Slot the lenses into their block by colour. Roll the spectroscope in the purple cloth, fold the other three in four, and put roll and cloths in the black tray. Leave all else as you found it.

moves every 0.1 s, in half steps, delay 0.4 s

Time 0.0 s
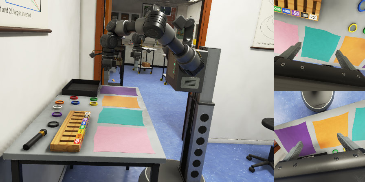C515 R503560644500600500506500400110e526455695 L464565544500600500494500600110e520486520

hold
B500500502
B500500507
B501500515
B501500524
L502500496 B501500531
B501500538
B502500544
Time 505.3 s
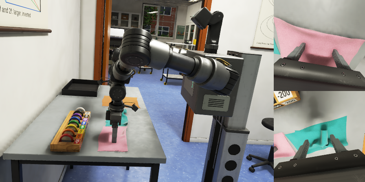C515 R475603546500600500496500600067e498506596 L484615480500600500505500400087e500510433

hold
hold
hold
L500508500500500500496
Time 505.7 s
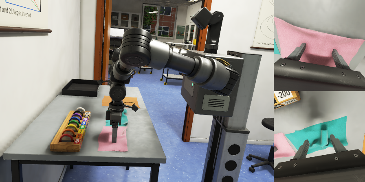C515 R475603545500600500496500600067e498506596 L484615480500600500505500400081e500510433

hold
hold
hold
L501508498500500500495
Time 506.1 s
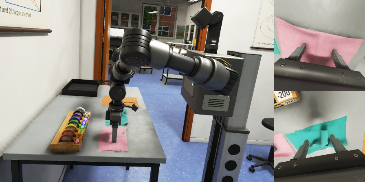C515 R475603546500600500496500600067e498506596 L484615480500600500505500400078e500510432

hold
hold
hold
L501508498501500498496
hold
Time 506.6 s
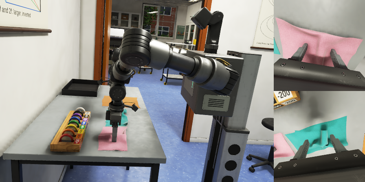C515 R475603546500600500496500600067e498506596 L484615480500600500505500400073e500510433

L500510500500500500497
L500508500500500500490
L500508500500500500497
L501508498500500500505
hold
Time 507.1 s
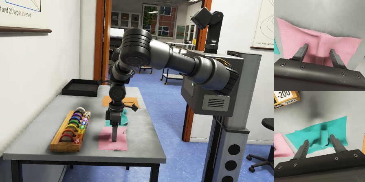C515 R475603546500600500496500600067e498506596 L484615480500600500505500400067e500510432

hold
L501510498501500498496
hold
L501508498
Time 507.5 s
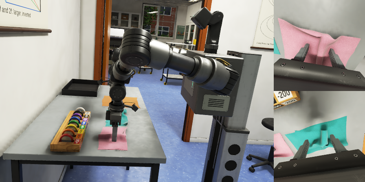C515 R475603546500600500496500600067e498506596 L484615480500600500505500400064e500510432

hold
hold
hold
L500508500500500500495
hold
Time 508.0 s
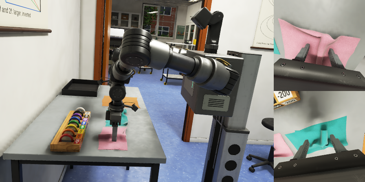C515 R475603546500600500496500600067e498506596 L484615480500600500505500400061e500510432

hold
hold
L500510500500500500496
hold
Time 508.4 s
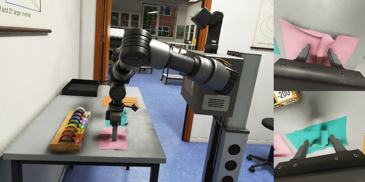C515 R475603545500600500496500600067e498506596 L484615480500600500505500400056e500510432

L501508498500500500497
hold
L501508498501500498497
hold
hold
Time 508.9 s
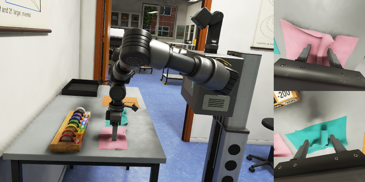C515 R475603545500600500496500600067e498506596 L484615480500600500505500400050e500510433

hold
L500510500500500500496
hold
L503508499
L501508498500500500497
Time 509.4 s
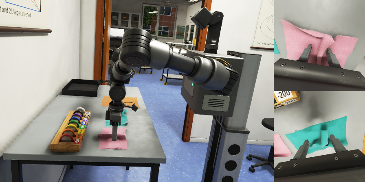C515 R475603545500600500496500600067e498506596 L484615480500600500505500400047e500510432

L500508500500500500495
hold
hold
hold
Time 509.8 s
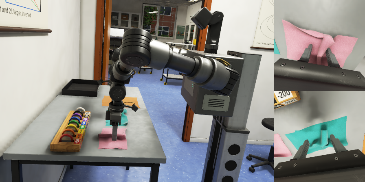C515 R475603545500600500496500600067e498506596 L484615480500600500505500400044e500510432

L501508498501500498495
hold
hold
hold
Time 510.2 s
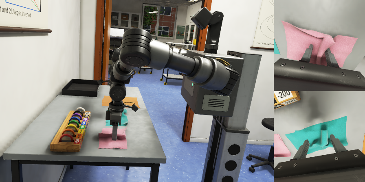C515 R475603545500600500496500600067e498506596 L484615480499600500505500400039e500510432

L502508501500500500495
hold
hold
hold
L500510500501500498495
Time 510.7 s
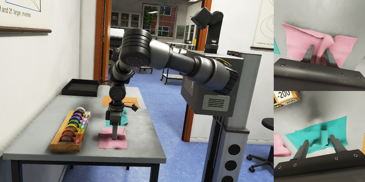C515 R475603546500600500496500600067e498506596 L484615480500600500505500400035e500510432

hold
L501508498
hold
L500508500500502500495
hold
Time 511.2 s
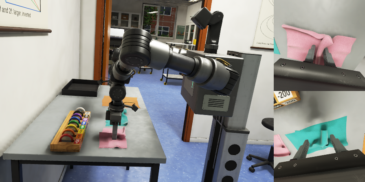C515 R475603545500600500496500600067e498506596 L484615480500600500505500400027e500510432

L502508501500500500500
hold
L500510500501500498495
hold
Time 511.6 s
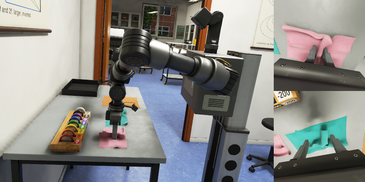C515 R475603545500600500496500600067e498506596 L484615480500600500505500400022e500510432

L501508498
L501508498500500500500
L501508498500500500495
hold
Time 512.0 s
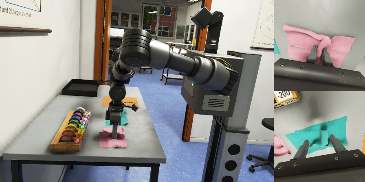C515 R475603546500600500496500600067e498506596 L484615480500600500505500400018e500510432

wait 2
L503508499500500500496
hold
L500510500501500498497
hold
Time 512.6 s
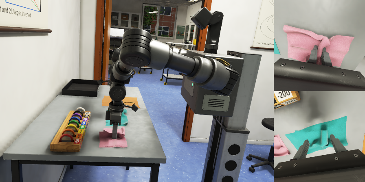C515 R475603546500600500496500600067e498506596 L484615480500600500505500400014e500510432

L500508500
hold
hold
hold
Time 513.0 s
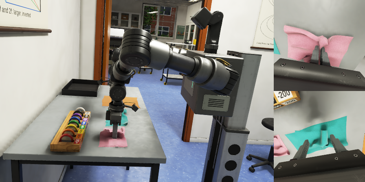C515 R475603545500600500496500600067e498506596 L484615480500600500505500400006e500510432

hold
hold
hold
hold
hold
hold
L500510500
hold
L500508500
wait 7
L500510500
hold
L500508500
hold
hold
hold
hold
hold
hold
L500510500
hold
L500508500
hold
hold
hold
hold
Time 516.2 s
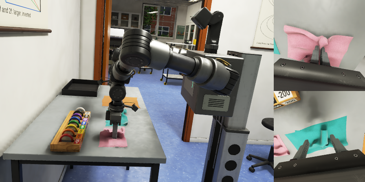C515 R475603545500600500496500600067e498506596 L484615480500600500505500400006e500510432

hold
hold
L500510500
hold
L500508500
hold
hold
hold
hold
hold
hold
L500510500
hold
L500508500
hold
hold
hold
hold
hold
hold
L500510500
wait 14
L500498500
L500494500
L500488500500500500495
L502482501
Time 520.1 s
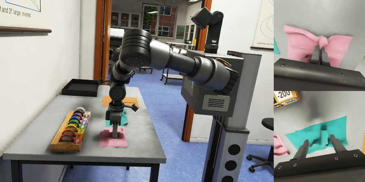C515 R475603545500600500496500600067e498506596 L484615480500600500505500400006e500510432

L502478501
L502480501
L499480502
L499480502
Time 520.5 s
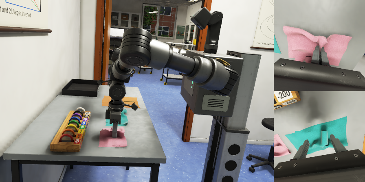C515 R475603545500600500496500600067e498506596 L484613480500600500505500400003e500509432

L500480500
L500480500
L500480500498500499500
L500480500
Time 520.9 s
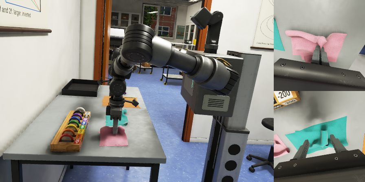C515 R475603545500600500496500600067e498506596 L484609480500600500505500400003e501506431

L500482500
L502484501
L502490501
L500496500
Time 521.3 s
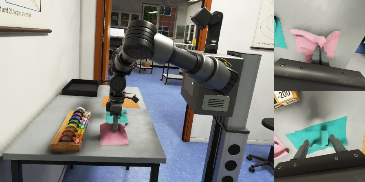C515 R475603545500600500496500600067e498506596 L484604480500600500505500400003e503503431

hold
hold
hold
L500492500
